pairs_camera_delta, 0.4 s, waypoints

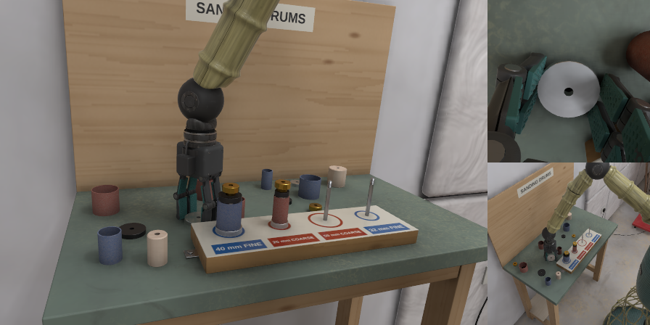R -93 104 731, -5 96 27, 81 20 -55, 54. Camera 1180, 5 -96 -27

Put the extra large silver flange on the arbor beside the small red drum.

position x=+1 y=-12 z=-3 grip=-7
